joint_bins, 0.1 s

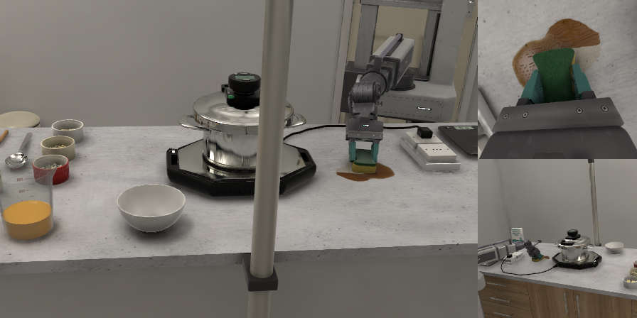R joints 9 54 48 12 -59 -24, 643 -59 27, 53 11 -84, 21 -98 1, 48. Torso joints 611. Base. Camera 2171 -43 703, -88 -21 -42, -25 97 4

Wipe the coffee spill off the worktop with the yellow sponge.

122 126 126 124 129 135 127 128 128 128 128
